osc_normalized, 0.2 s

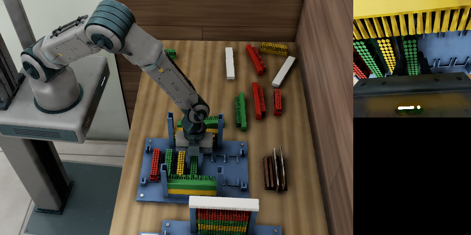R 535 -141 839, 1 -20 -98, 100 7 0, 24. Base. Camera 636 -889 1928, -13 65 -75, 99 15 -4

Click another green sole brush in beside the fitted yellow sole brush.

[-0.002, 0.003, -0.040, 0.000, 0.000, 0.000, 1.00, 0.000, 0.000, 0.000]
